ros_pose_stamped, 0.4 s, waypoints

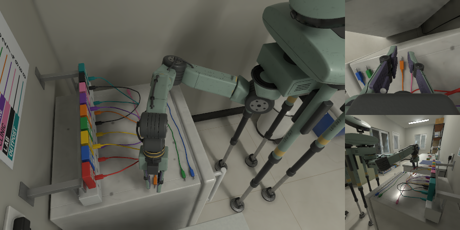R 707 223 70, 7 25 -97, 96 -28 0, 22. Base. Camera 761 526 821, -20 -59 -78, -96 26 5
pose: {position: {x: 0.7069, y: 0.2230, z: 0.0704}, orientation: {x: -0.794, y: -0.593, z: -0.105, w: 0.079}}
gripper: {position: 0.0221}
base: {forward: 0.0000, left: 0.0000, turn_left: 0.000}

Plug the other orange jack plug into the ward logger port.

pose: {position: {x: 0.7055, y: 0.2222, z: 0.0576}, orientation: {x: -0.789, y: -0.600, z: -0.103, w: 0.078}}
